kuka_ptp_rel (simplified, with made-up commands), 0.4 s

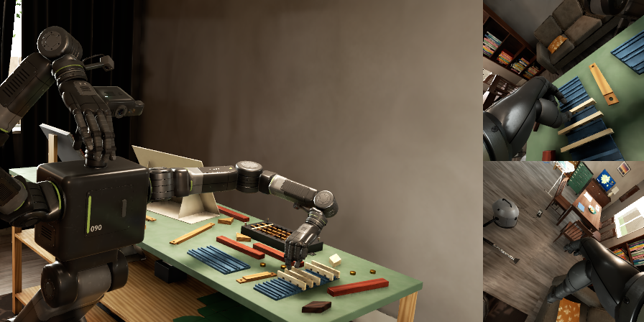R joints 136 44 -69 80 -91 115 -143, 422 -272 1362, 0 0 -100, 100 0 0, 96, tips 15 -12 123, 21 106 124, 4 106 125, -13 107 122, -28 104 102. L joints 102 74 -107 69 136 -91 -102, 409 470 931, -1 -8 -100, 6 100 -8, 9, tips 15 -30 125, 15 -63 126, 7 -43 75, -10 -40 66, -21 -39 60. Torso joints 266. Base. Camera 1371 -877 1572, -66 73 -19, 73 68 7

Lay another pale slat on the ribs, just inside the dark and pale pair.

L: PTP_REL {A1 -2.94, A2 0.43, A3 -0.13, A4 0.70, A5 0.32, A6 3.66, A7 -0.84}
L: GRIP(8.7)
